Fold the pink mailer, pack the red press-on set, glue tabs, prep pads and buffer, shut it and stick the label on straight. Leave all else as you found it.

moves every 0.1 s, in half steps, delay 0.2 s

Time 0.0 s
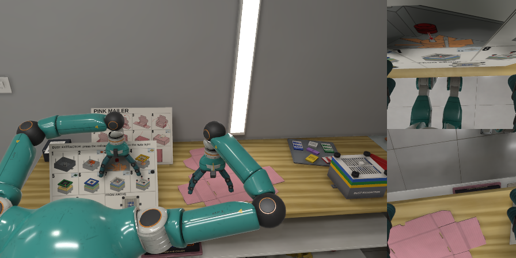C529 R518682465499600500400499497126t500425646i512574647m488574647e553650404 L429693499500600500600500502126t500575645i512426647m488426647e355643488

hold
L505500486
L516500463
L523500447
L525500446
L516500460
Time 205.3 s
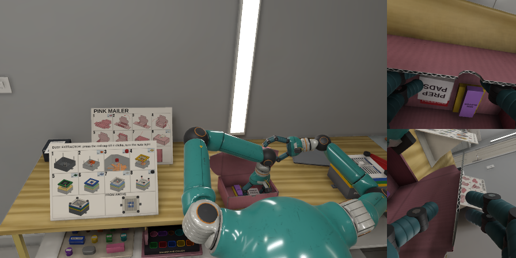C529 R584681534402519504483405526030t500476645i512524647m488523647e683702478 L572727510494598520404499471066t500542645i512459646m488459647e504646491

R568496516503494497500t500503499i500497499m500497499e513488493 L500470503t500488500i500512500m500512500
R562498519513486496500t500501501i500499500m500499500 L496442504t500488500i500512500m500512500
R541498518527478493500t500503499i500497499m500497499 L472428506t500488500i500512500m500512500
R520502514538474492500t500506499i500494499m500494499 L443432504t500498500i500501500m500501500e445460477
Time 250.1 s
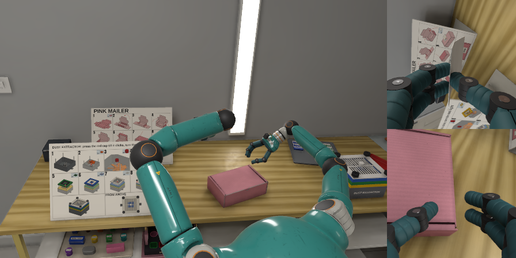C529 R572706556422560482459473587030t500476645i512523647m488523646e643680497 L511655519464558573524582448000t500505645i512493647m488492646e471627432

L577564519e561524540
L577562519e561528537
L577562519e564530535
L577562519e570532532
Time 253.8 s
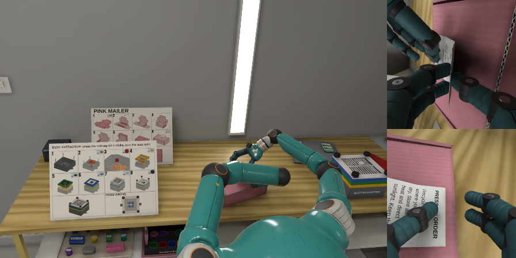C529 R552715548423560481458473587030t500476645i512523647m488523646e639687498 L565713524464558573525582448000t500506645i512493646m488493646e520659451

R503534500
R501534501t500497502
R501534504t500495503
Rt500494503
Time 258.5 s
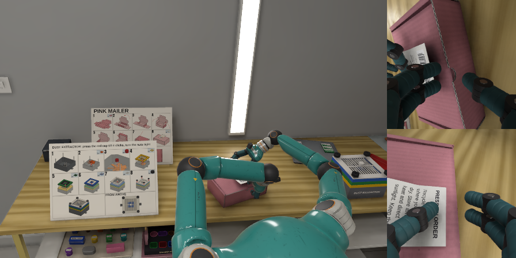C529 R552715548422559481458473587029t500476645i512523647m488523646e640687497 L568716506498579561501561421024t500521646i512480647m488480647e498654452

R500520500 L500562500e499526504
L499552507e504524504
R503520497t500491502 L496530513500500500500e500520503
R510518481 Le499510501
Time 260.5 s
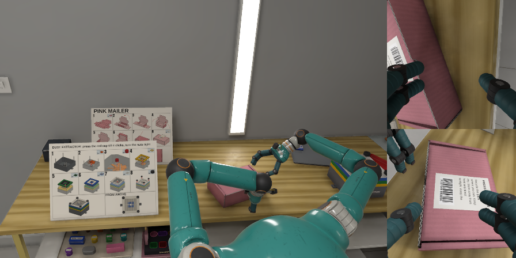C529 R581703533422560482458473587066t500457645i512540647m488540647e667670480 L561718493502582558497558418065t500541646i512460647m488460647e487653450

R554476511499500499500 L463460461
R530486507 L479478479
hold
R501502501
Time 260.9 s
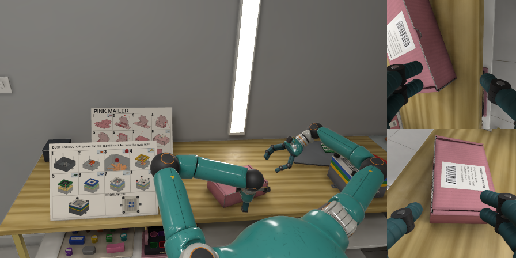C529 R593698535423560482458473587066t500458645i512540647m488541647e669667478 L553709485502582557497557418065t500542646i512459647m488459647e479647446

hold
hold
hold
L500500497
L501498496
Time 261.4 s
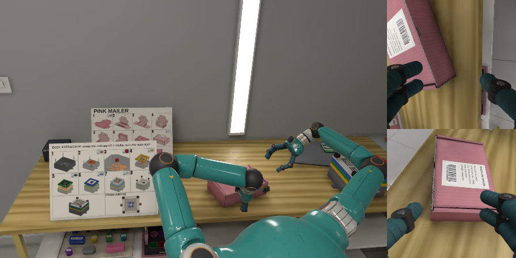C529 R593698535423561481458473587066t500458645i512540647m488541647e669667478 L553709485502582557497557418065t500542646i512459647m488459647e478646446

hold
hold
hold
hold
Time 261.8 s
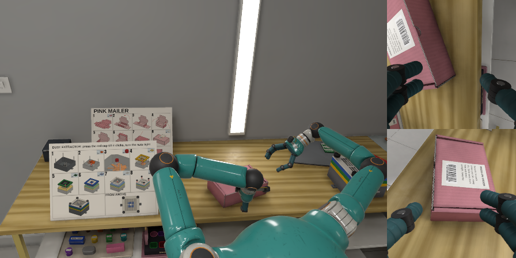C529 R593698535423561481458473587066t500458645i512540647m488541647e669667478 L553709484502582557497557418066t500542646i512459647m488459647e478646446

hold
hold
hold
hold
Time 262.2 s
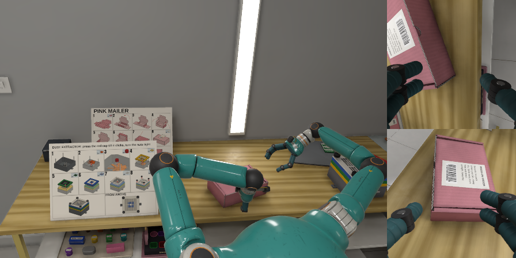C529 R593698535423561481458473587066t500458645i512540647m488541647e669667478 L553709484502582557497557418066t500542646i512459647m488459647e478646446

hold
hold
hold
hold
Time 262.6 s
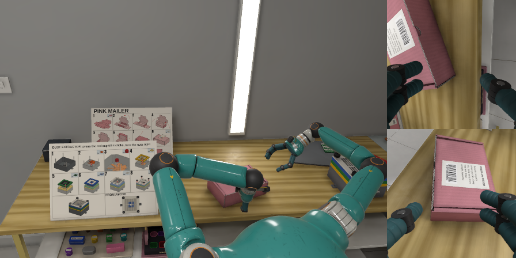C529 R593698535423561481458473587066t500458645i512540647m488541647e669667478 L553709484502582557497557418066t500542646i512459647m488459647e478646446

done
